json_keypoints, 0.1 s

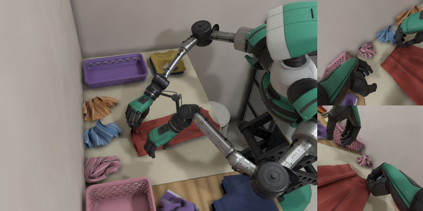R 669 -91 804, 36 29 -89, 70 55 46, 0, tips 17 45 122, 22 56 125, 4 55 125, -12 50 122, -27 52 109. L 604 74 845, 1 -1 -100, -100 -1 -1, 32, tips 15 -24 124, 21 -71 125, 4 -71 125, -12 -71 121, -28 -73 109. Base. Camera 746 785 1772, -14 -71 -69, -98 20 0
{"right": {"points": [625.7, -125.3, 910.0, 662.1, -96.1, 799.0, 676.0, -85.1, 808.2], "thumb": [16.6, 45.3, 121.8], "index": [22.1, 55.6, 125.2], "middle": [4.3, 54.6, 124.7], "ring": [-12.4, 50.2, 121.8], "little": [-27.1, 52.0, 109.1]}, "left": {"points": [602.9, 74.4, 965.0, 577.6, 73.5, 844.8, 629.9, 73.8, 845.2], "thumb": [15.5, -23.5, 124.4], "index": [21.3, -70.8, 125.3], "middle": [4.0, -70.9, 125.1], "ring": [-12.2, -71.4, 121.5], "little": [-27.9, -73.4, 109.4]}, "base": [0.0, 0.0, 0.000]}

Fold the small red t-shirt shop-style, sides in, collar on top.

{"right": {"points": [626.0, -125.2, 910.2, 662.3, -95.9, 799.2, 676.2, -84.9, 808.5], "thumb": [17.9, 58.7, 115.5], "index": [20.5, 43.9, 120.4], "middle": [4.5, 50.0, 122.3], "ring": [-12.4, 50.6, 121.8], "little": [-27.0, 51.9, 109.2]}, "left": {"points": [614.7, 71.0, 962.5, 588.9, 66.3, 842.6, 640.1, 74.7, 842.5], "thumb": [15.4, -23.7, 124.4], "middle": [4.0, -70.1, 125.1], "little": [-27.9, -73.2, 109.4]}, "base": [-0.1, 0.0, 0.000]}
